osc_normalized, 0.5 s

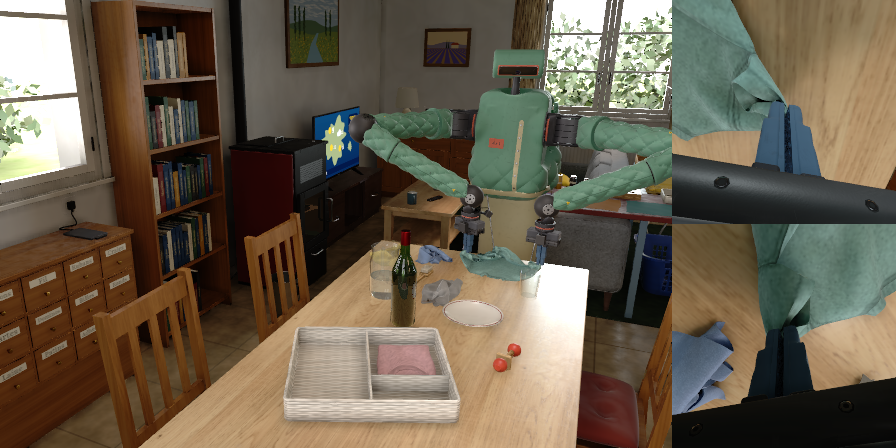R 567 -44 78, 0 0 -100, 47 88 0, 2. L 563 223 70, 0 0 -100, 15 99 0, 2. Base. Camera 2613 394 811, -86 -42 -30, -44 90 0

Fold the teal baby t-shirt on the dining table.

[0.001, -0.056, 0.012, -0.001, 0.003, 0.528, 1.00, 0.013, 0.024, 0.035, 0.003, 0.002, -0.171, 1.00, 0.000, 0.000, 0.000]
